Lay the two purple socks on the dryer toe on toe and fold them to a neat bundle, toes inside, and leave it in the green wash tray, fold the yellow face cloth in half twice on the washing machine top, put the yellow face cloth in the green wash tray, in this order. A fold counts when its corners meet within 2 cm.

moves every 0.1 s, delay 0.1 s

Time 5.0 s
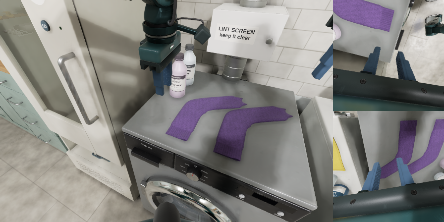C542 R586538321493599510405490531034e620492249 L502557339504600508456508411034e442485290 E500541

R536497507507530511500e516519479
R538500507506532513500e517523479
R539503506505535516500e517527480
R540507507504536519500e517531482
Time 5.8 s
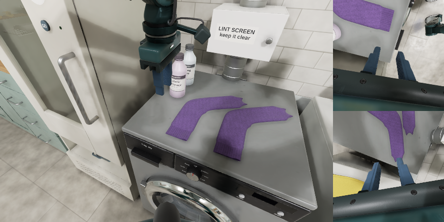C542 R617543328471586542490454588034e634515233 L502556339504600508456508411034e442485290 E500541

R515529522496532527500e508542507
R507532526494529527500e506542514
R498534530492527527500e502541520
R488534533490524525500e499536526 Le501499500
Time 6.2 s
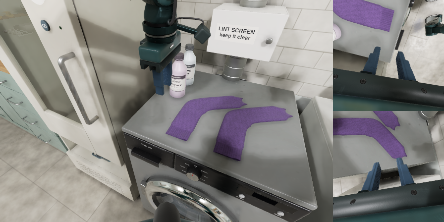C542 R623556338460575553548469582034e638533236 L502556339504600508456508411034e442485290 E500541

R480533535488522523500e496529530
R473529536487519519500e493523534
R469530533485516514500e491516535
R466527531485514510500e489511536
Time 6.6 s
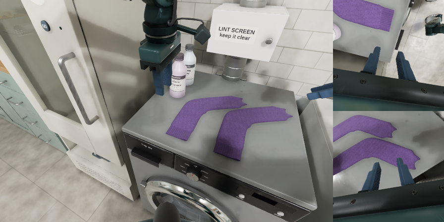C542 R615569352453570553575499566034e636547249 L502557339504600508456508411034e442485290 E500541

R465523529486512507500e488504535
R466520526487511504500e487500533
R468515524489511501500e487496530
R470512522490511499500e486492531
